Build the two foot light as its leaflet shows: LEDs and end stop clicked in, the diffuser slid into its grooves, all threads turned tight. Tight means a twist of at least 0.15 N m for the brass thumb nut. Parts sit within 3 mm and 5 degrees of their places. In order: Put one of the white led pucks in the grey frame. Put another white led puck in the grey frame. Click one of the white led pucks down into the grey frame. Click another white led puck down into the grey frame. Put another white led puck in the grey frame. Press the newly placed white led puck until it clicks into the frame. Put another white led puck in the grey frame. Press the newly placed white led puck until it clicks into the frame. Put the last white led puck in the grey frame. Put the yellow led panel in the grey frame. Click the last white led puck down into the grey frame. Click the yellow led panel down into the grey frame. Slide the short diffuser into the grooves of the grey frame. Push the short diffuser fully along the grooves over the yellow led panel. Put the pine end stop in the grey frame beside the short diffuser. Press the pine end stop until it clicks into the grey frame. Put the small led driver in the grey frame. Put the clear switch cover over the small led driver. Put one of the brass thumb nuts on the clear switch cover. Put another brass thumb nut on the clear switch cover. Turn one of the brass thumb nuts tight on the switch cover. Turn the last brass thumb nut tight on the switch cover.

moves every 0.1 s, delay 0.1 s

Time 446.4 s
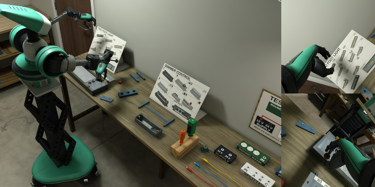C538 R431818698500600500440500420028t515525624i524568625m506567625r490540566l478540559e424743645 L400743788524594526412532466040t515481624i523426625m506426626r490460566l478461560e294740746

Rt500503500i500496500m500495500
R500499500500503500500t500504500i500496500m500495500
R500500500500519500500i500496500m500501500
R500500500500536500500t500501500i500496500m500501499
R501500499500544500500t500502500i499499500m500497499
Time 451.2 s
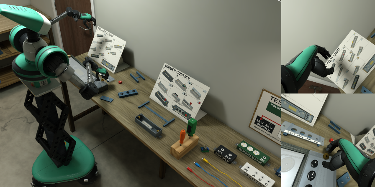C538 R430816697500600499584500554038t515520624i523573625m507573625r490540565l479540559e423773602 L400743788524594525412532466040t515481624i523426625m506426626r490460566l478461560e294740746

R500499500501447500500e526472471
R500499500501448501500
R501499500500450501500
R501499500501452501500e520471501
R502499500501455501500
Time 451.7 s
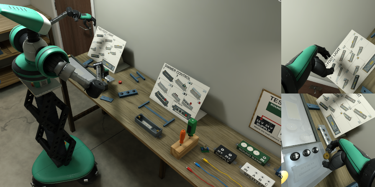C538 R429816697501600499505501600037t515520624i523573625m507573625r490540566l479539560e436759589 L400743788524594526412532466040t515481624i523426625m506426626r490460566l478461560e294740746

R503498500501456501500
R501499501500455501500
R500499502500452501500
R500499502501449501500
R500499501501448500500
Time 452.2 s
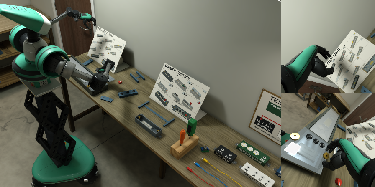C538 R430816697500600500428501570037t515520624i523573625m507573625r490540566l479539560e441752599 L400743788524594526412532466040t515481624i523426625m506426626r490460566l478461560e294740746

R500500501500447500500
R500500501499447500500
R499499500499447500500e486484556
R499499500500447499500
R501500501500447499500
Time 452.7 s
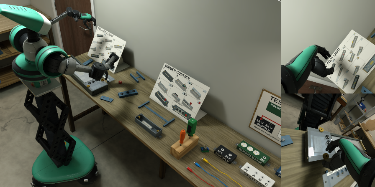C538 R430816697499600501402500480037t515520624i523573625m507573625r490540566l479539560e435749626 L400744789524594526412532466040t515481624i523426625m506426626r490460566l478461560e294740746

R500500500499447499500
R500499500499454498500
R500499500499473498500
hold
hold
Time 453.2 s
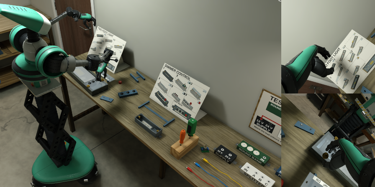C538 R430816698500600500440500420037t515520624i523573625m507573625r490540566l479539560e425744643 L400743789524594526412532466040t515481624i523426625m506426626r490460566l478461560e294740746

hold
R501500500500500500500
R500500500
hold
hold
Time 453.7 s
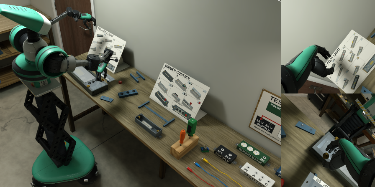C538 R430816698500600500440500420037t515520624i523573625m507573625r490540566l479539560e425744644 L400743788524594526412532466040t515481624i523426625m506426626r490460566l478461560e294740746

R500503499t500504500i500497500m500496500
R499505499t500505500i500496500m500495500
R499504500m500495500
Rt500504500i500496500m500495500
Rt500504500i500496500m500495500
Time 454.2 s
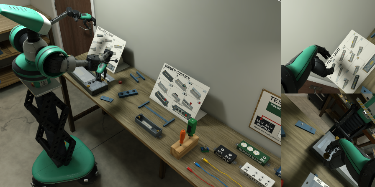C538 R430818698500600500440500420028t515525624i523569625m507567625r490540566l479539560e424744644 L400743788524594526412532466040t515481624i523426625m506426626r490460566l478461560e294740746

Rt500504500m500495500
Rt500504500i500496500m500498500
R500500499500503500500t500504500i500496500m500500499e503497499
R501500500500519500500t500499500i500499500
R501500500500535500500t500505499m500496499r500500499
